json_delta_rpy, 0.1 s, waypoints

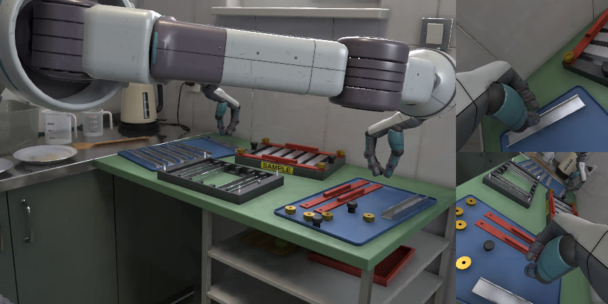R 828 -389 102, 0 -4 -100, 0 100 -4, 6, tips 21 45 154, 29 72 155, 5 71 154. L 948 310 61, -6 1 -100, -99 16 6, 7, tips 21 -44 153, 30 -71 155, 6 -72 155. Base. Camera -315 -945 477, 69 67 -27, 71 -71 2

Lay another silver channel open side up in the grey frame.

{"right": {"position": {"x": 23.6, "y": -47.5, "z": -30.8}, "rotation": {"roll": -0.1, "pitch": 0.0, "yaw": 1.4}, "thumb": {"thumb_x": 0.2, "thumb_y": 0.7, "thumb_z": -0.6}, "middle": {"middle_x": 0.0, "middle_y": -0.2, "middle_z": 0.0}}, "left": {"position": {"x": -0.7, "y": -0.2, "z": -0.7}, "rotation": {"roll": 0.2, "pitch": 0.0, "yaw": -0.2}, "thumb": {"thumb_x": 0.4, "thumb_y": 0.6, "thumb_z": -0.4}, "index": {"index_x": 0.0, "index_y": -0.1, "index_z": 0.0}, "middle": {"middle_x": 0.0, "middle_y": -0.1, "middle_z": 0.0}}, "base": {"forward": -0.1, "left": 0.1, "turn_left": 0.0}}
